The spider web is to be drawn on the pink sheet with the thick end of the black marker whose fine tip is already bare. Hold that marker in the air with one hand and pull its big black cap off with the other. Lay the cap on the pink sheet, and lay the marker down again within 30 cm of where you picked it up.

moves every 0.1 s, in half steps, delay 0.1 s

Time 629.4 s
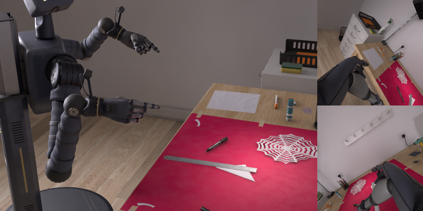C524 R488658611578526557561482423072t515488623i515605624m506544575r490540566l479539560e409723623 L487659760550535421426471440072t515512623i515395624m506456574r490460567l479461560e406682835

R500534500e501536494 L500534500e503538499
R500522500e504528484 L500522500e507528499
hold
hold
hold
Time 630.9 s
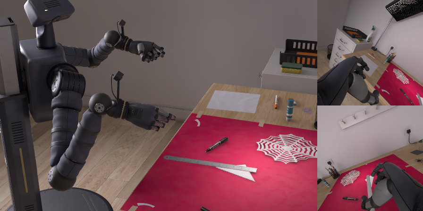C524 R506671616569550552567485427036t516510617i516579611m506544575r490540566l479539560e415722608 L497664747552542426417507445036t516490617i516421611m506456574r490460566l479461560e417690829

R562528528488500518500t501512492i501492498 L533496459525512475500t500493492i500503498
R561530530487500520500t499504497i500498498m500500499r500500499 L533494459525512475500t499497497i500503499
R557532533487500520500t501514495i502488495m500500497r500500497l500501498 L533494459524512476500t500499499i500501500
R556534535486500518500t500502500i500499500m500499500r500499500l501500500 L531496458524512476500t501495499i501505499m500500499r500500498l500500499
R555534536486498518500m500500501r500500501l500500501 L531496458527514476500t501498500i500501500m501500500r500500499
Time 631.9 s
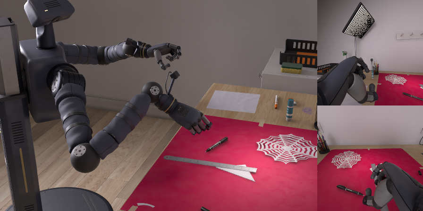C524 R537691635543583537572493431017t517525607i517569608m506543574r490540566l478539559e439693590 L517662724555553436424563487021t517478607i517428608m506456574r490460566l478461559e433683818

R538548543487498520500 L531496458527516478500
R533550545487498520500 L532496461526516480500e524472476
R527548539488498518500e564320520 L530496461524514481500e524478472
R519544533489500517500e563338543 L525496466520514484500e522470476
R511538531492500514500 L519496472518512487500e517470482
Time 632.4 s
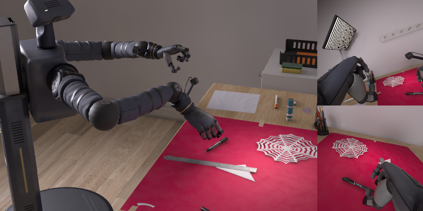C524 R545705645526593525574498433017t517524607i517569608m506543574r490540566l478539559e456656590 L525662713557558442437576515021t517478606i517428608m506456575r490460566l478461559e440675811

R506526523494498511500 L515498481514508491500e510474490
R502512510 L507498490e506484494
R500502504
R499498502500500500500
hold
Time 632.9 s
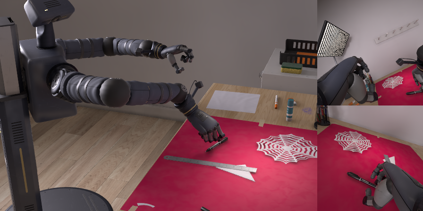C524 R546710649520596522574500433017t517524607i517569608m506543574r490540566l478539559e465641598 L528661710557560444442578524022t517478606i517428608m506456575r490460566l478461559e443669808

R500500500
hold
R500502500
R502504501
R504506502500502500500
R506508501
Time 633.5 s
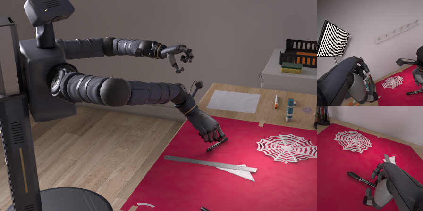C524 R547711649520596522574500433017t517524607i517569608m506543574r490540566l478539559e466641599 L528661710557560444442578524022t517478606i517428608m506456575r490460566l478461559e443669808

R506508501
R504508500500502500500
R503508499 L500500500
R502510501
R503510499
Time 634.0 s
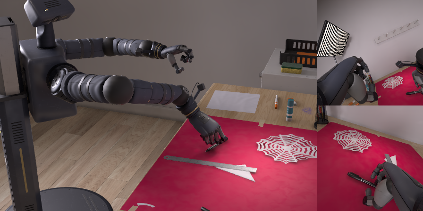C524 R548713649520596521573500432017t517524607i517569608m506543574r490540566l478539559e468640601 L528661710557560444442578524022t517478606i517428608m506456575r490460566l478461559e443669808

R503508499500502500500
R503508499
R503508499
R503508499
R501508498
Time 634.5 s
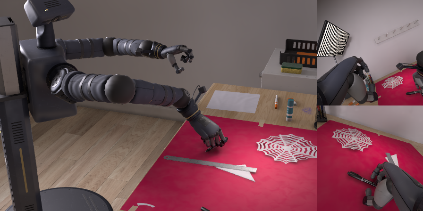C524 R549716649520596521572500431017t517524607i517569608m506543574r490540566l478539559e469640602 L528661710557560444442578524022t517478606i517428608m506456575r490460566l478461559e443669808

R502508496
R502510496
R501510498
R501508498
R501510498
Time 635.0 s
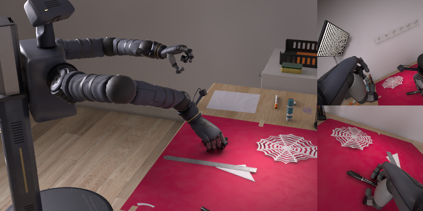C524 R549718648520596521572500431017t517524607i517569608m506543574r490540566l478539559e470640602 L528661710557560444442578524022t517478606i517428608m506456575r490460566l478461559e443669808

R502514496
R500500500
hold
hold
hold
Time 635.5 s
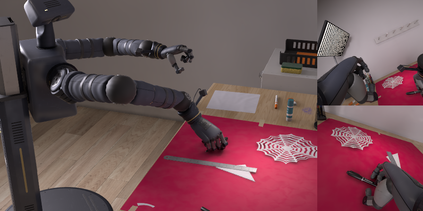C524 R550718648520596521572500431017t517524606i517569608m506543574r490540566l478539559e470640602 L528661710557560444442578524022t517478606i517428608m506456575r490460566l478461559e443669808

hold
hold
R500504500t500505500i500495500
hold
Ri501495500
Ri500495500m500500501
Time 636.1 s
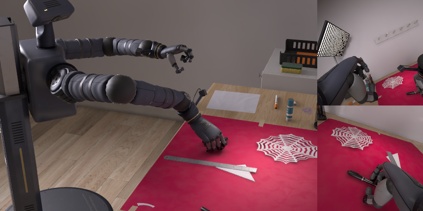C524 R549719648520596521572500431011t517528606i517565608m506543574r490540566l478539559e470640602 L528661710557560444442578524022t517478606i517428608m506456575r490460566l478461559e443669808

Rt500502500i500495500
Rt500502500i500495500
Rt500503500i501495500
R500504500t500504500i501495500
Rt500504500i501495500
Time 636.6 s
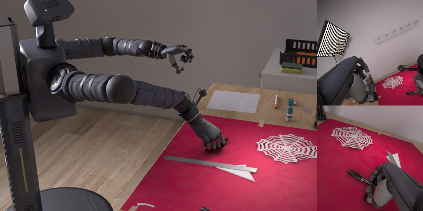C524 R549719648520596521572500431004t518531606i518558608m506543574r490540566l478539559e470640602 L528661710557560444442578524022t517478606i517428608m506456575r490460566l478461559e443669808

Rt500504500i500495500
Rt500499500i500499499
R498500499t500502499i500498498m500500498r500500499l501500499 L502500496
R497480501t501504498i501496497m500500497r500500497l501500497 L504504484500502500500
R494452503501498498500t501505497i501495497m500500497 L507506470503506499500
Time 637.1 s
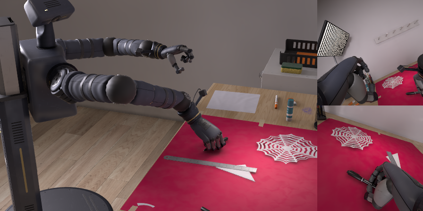C524 R549718648520596521572500431001t518533606i519556607m506543573r490540565l479539559e470640602 L529661709557560443442578524022t517478606i517428608m506456575r490460566l478461559e443669808

R480424508499494493500t501504498i501495498m500500497r500500497l501500497 L507510452504510497500
R468410510498492487500t500501500i500497500m500500497r500500497l500500498 L508512438504512497500e520512454
R458410516497490485500i500497499m500500497l500500498 L504514432503512499500e519512451
R448414522497490485500t500502499i501496498m500500497r500501497l500501498 L501514435501512498500e517500455
R439418524498490483500t500503498i501495497m500500497l500501498 L494512435502512496500
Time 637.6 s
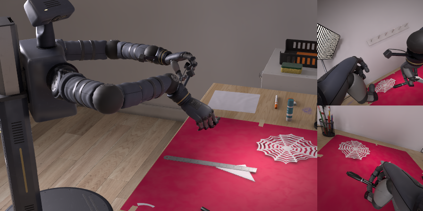C524 R541696651528593522576492436000t518534606i519555608m506543569r491540561l479540555e460644594 L530665694551561440446578532022t517478606i517428608m506456575r490460566l478461559e448669797

R434424526498488483500t500504498m500500497r500501498l500501498 L488510437504514497500
R431436527495488484500i501494497m500500497r499501498l500501498 L484512441504512497500
R434446526495490484500t500505498r499501498 L480510448502510496500
R448462522496492486500m500501498 L479506462501510498500
R462476516497494489500r500501498l500501499 L486504475501506498500
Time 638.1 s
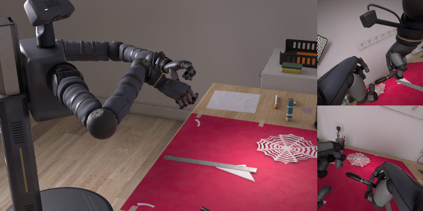C524 R524678658541588522580477444000t517535606i519555608m506544564r490542557l478541552e455663589 L526668677546561435452578540022t517478606i517428608m506456575r490460566l478461559e452668787

R480488508498496495500i501494496m500501499 L493502487
Rt501503498i501496497r500501499 L497500496500502500500
Rt500501499i500497498m500500501r500500501l500499501
Rm500500502r500500502
Rl501499502 L500502500t500496500i500505500
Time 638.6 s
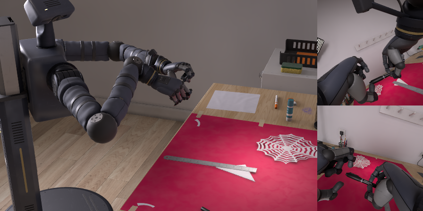C524 R521675659544587522580473447000t517535606i519555608m506545564r490542557l478542552e454666589 L525668675545561435453578541022t517478606i517428608m506456575r490460566l478461559e452667785

Rm500500502r500500502 L500508491499498502500t500495500
L501514480496498503500t501496500i501505500
L506518476496498503500t501498500i501505500
L509520480496498503500t501499500i501505500
L509516487t500498500i500505500
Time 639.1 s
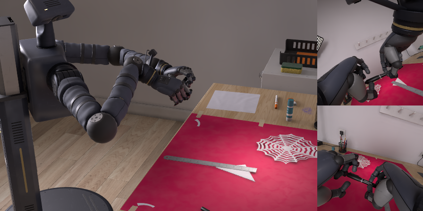C524 R521675659544587522580474447000t517535606i519555608m506544566r490542559l479541553e454666589 L526671671544561434451578539013t517474606i518435608m506456575r490460566l478461559e453672781

L507508495497500501500t500497500i500505500
Lt500496500i500505500
L500500500t500496500i501505500
L500500500t500496500i501506500
Lt500497500i501506500
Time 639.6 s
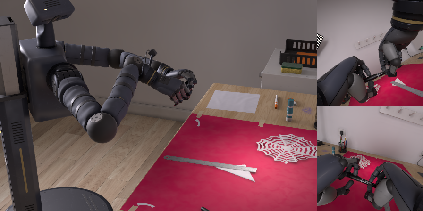C524 R521675659544587522580474447000t517535606i519555608m506544566r490542559l479541553e454666589 L527673669544560433451578538005t517469607i519442608m506456574r490460566l478461559e453674778

Lt500497500i500506500
Lt500500499i500502498
Lt501497498i501503497m500500498r500500499
Lt501495496i501505495m500500497r500500497l501500497
Lt500494497i501506496m500500497
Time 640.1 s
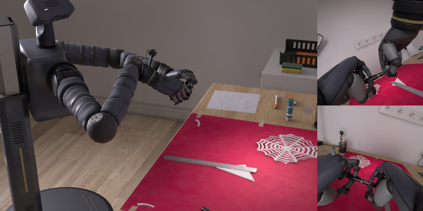C524 R521676659544587522580474447000t517535606i519555608m506544566r490542559l479541553e454666589 L527673669544560433451578538002t518467607i519444608m506456573r490460566l478461559e453674778

Lt500494497i501508496m500500497r500500497
Rt501502499i501495497m500500502r500499501l500499501 Lt500492496i502511494m500500497r500500497l501500498
Rt501507497i502491495m500500501 L501500503t501483490i504519488m500500497l500500498
Rt502512494i503487492m500500499r500500499l500500499 L502500505t503473481i506526478m500500497r500500497l500500498
Rt502513493i503487491m500500498r500501498 L504498509t503472478i507527475m500500497r500500497l500499498
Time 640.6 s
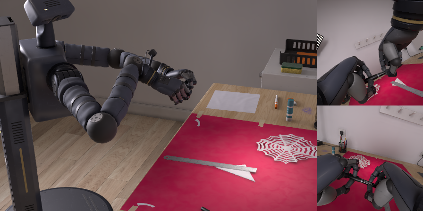C524 R521676659544587522580474447000t517535606i519554608m506544567r490541560l478540554e454666589 L527673670544560433451578538001t518467607i518445609m506456569r490460561l479461555e453674778

Rt502515492i503486491m500500497r500501497 L507498513t504470477i508528474m500500497l500499498
Rt502518490i504484489l500501499 L511498517500498500500m500500497r500499498l500499498
Rt502520487i504482486l500501499 L516498525m500500497r500499498
Rt502523485i505480483m500501499l500501499 L520498531i508529473m500499498l500499499
Rt502522485r499501499 L513496527
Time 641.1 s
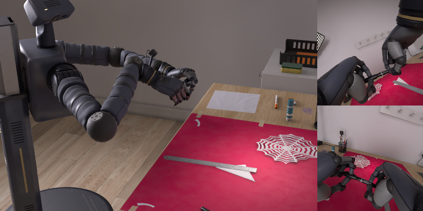C524 R521676659543587522580473447000t518535606i519554608m506544564r490542557l478541552e454665589 L530673673544560433450578537000t518465607i518444610m506456564r490459558l478459552e453673780

Rt502518489i504483487m500501498r499501498l500501498 L512496520m500499499r500499499l500499499
Rt501514492i503486490 L509498516
Rt501512493i503487491l500500499 L506500510
Lr499498499
hold
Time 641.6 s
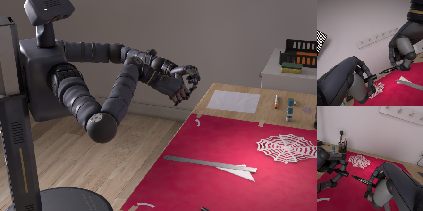C524 R521675659544587522580474447000t518535606i519554608m506546562r489543555l477542550e454666589 L532672678544560433451578537001t518465607i518444610m506455563r490458556l478458551e452669783

hold
R506502492t500510495i502490493m500500501r500500501l501500501 L509502516t503475481i507527477
R514506482499498502500t500508496i502492495 L520506535500498504500t502478485i506524481
R523512478498492504500t500506497i501493496 L528516542500492516500t501482489i505521485
R530516477498488508500i500494496 L529524540501488528500t500485490i504518487
R533520477498486508500t501505497i500495496 L527530535503484533500t500486491i504517488e499462506
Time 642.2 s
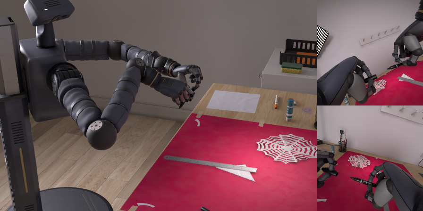C524 R524677656542588523582474449000t517535606i520554608m506546562r490543556l478542551e453675590 L536674684543562434445576536001t518466607i518444610m506455563r490457556l478458551e452666786

R534526482498486508500t500504498i500495497e494526503 L523532530504482531500t500487492i504516489e501468498
R535530485500486509500t501504498i500495497e493512501 L519540524504480531500t500488493i503515490e502474492
R534530487500486509500e492508498 L519542524505480530500i503514490e504490488
R532536490500486509500t501503498e496506500 L516546520506480531500t500489494e503514486
R531538494500488509500i501496498e501508503 L516550517506478531500i503513491e504520480
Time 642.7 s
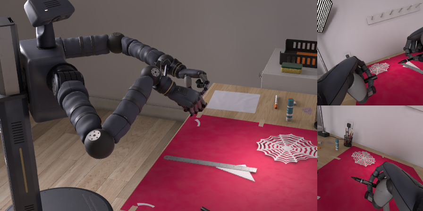C524 R533685651530592527590482461000t518535606i519555608m506546562r490543556l478542551e451681590 L542685692532575442420554526001t518466607i519445610m506455563r490457556l478458551e452658785

R526540493499488506500e497506501 L515554515507478529500
R522542496499486506500e496506500 L515556515507478529500i503513491
R517544498501486507500m500499501 L512556511508478527500e505512464
R513546498501488507500 L510556510509476525500e505526462
R507548499501488507500 L509558509508478523500t499490494e501528464
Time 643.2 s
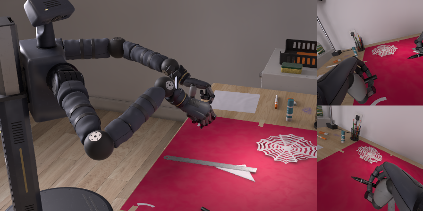C524 R540696650519594529596489473000t518535606i519555608m506545563r490543556l478542551e451683591 L545700697520586453404528510002t518466607i518445610m506455563r490457556l478458551e454662778

R503546499501488507500 L506556506507484517500
R496544500501490507500 L505548503504490509500
R490540502502490505500 L503538504503496504500
R490530502501492503500 L501526503
R493520501501496503500 L500514500
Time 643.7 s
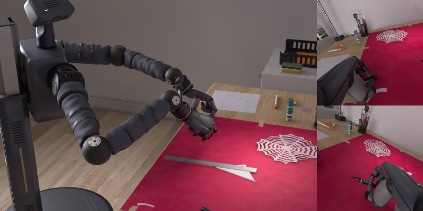C524 R539709650509594532599496484000t518535606i519555608m506545563r490543556l478542551e448688591 L547715699514590459401514498002t518466607i518445610m506455563r490457556l478458551e454668770

L500506500
hold
hold
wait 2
R500502500 Lt499492496i502510494
R500506500500498500500 Lt500497499i501504498
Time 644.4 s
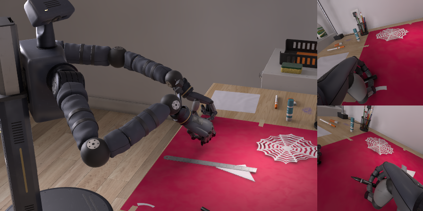C524 R538712650507594532599497486000t518535606i519555608m506545563r490543556l478542551e447689592 L547717699514590459401514498002t518466607i518445610m506455563r490457556l478458551e454669770

R499512502 Lt500501500i500499500
R499516502 Lt501502500i500498500
R498518499 Lt500504500i499496500
R498518499 Lt500505501i499495500
R499516502 L500494500t499510500i498487499m500501505r500502504l501502504
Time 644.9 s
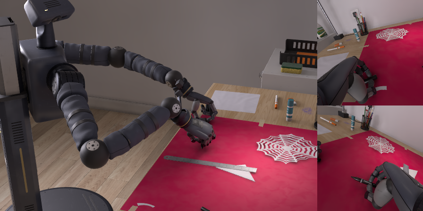C524 R538715650507594532599497487000t518535606i519555608m506545563r490543556l478542551e446691592 L547717699514590459401514498005t518469607i518443610m506455563r490457556l478458551e454669770

R499512502 L500488500t499510499i499486498m500501506r500501503l500501503
R500508500 L498480499t499506498m500500506r500502507l501502506
L499476502t500501499m500500506r500500504l500500503
R500502500 L499482502m500500505r500500504l500500503
Lm500501504r500500502l500500502
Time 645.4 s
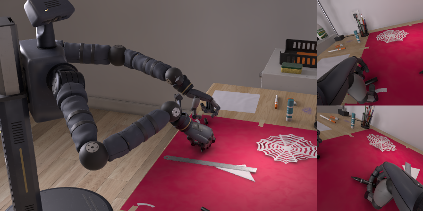C524 R538718650507594532599497487000t518535606i519555608m506545563r490543556l478542551e446692592 L547713699514590459401514498023t517479606i517427608m506456570r490459562l478460557e454667770

Lr500500502
Lm500500501
Rt500502499i500497498 L500498500t499504500i499496500r500500501l501500501
Rt500501500i500499500 L500488500t499505501r500501501
Rt500499500i500501500 L497472501
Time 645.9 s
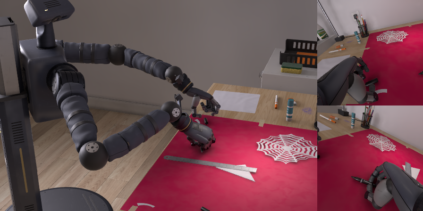C524 R538718650507594532599497487000t518535606i519555608m506545563r490543556l478542551e446692592 L547712699514590459401514498025t517481606i516425608m506456574r490459565l478460559e454667770

Rt500498500i500502500 L493454505500498496500t500502500
Rt500496500i500503499 L487442511501494489500i500499500
Rt500495500i500504500 L478440520501490480500
R497496501t499489501i498513500m500499505r500498503l501498502 L468442526501488473500
R497484501t496483503i497519500m500500506r500499503l500499503 L462452529499488472500e489492564
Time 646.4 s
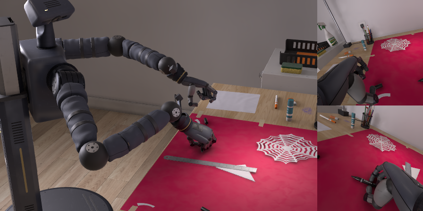C524 R538718650507594532599497487008t518529606i519560608m506545564r490543556l478542551e446692592 L543698702526588461404525493029t516483607i516423608m506456574r490460566l479460559e454659778

R498472499t498487501m500500506r500498507l500499504 L461462531500488475500e488504557
R496456498498502495500t499495499m500500506r500500504l500499503 L467474528500492479500e487504545
R493448496498506487500r500500504l501498504e496504495 L473484522499494486500e489502533
R490448493496508478500r500500502e483520502 L484494512499496493500
R489450492495510468500m500500501r500500502l501499503e469532506
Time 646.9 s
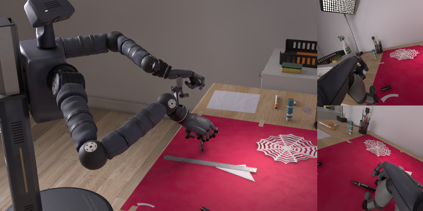C524 R537708649515594531598490484030t516516607i516578608m506544573r490541563l478539557e446691591 L535689709547581464412544484029t516483607i516423608m506456574r490460566l479460559e450658792

R483462489494512465500m500500501r500500502
R482466488494512465500
R482470488495512468500r500499501
R482476488494510472500
R483484489495508479500
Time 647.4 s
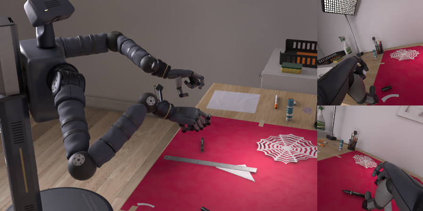C524 R534697646547585523588459475029t516516607i516578608m506544574r490541566l479539559e435703594 L535689709547581464412544484029t516483607i516423608m506456574r490460566l479460559e450658793

R489490492497506485500
R495496497
R498500499
R500500500500500500500
hold
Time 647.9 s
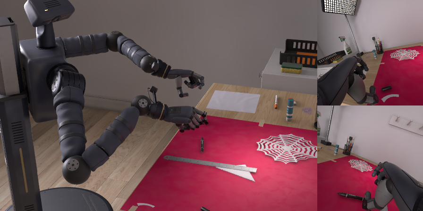C524 R532695644555581519582450473029t516516607i516578608m506544574r490540566l479539559e430708597 L535689709547581464412544484029t516483607i516423608m506456574r490460566l479460559e450658793

R500500500
hold
hold
hold
hold
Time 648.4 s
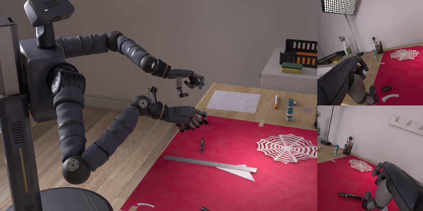C524 R532695644555581519582450473029t516516607i516578608m506544574r490540566l479539559e430708597 L535689709547581464412544484029t516483607i516423608m506456574r490460566l479460559e450658793

done
